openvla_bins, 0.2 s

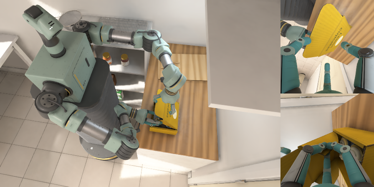R 117 168 1006, 95 31 5, -1 -13 99, 0, tips 0 -7 146, 5 2 145, -9 4 147. L 143 57 915, 0 48 88, 64 -67 37, 90, tips 0 50 146, 55 -22 145, -43 -25 146. Base. Camera 1099, -2 -49 -87

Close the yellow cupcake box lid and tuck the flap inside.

128 128 128 128 128 128 28 128 128 128 128 128 128 128 128 128 122 133 138 128 128 128 132 128 128 128 124 128 127 128 128 128 128 128 128
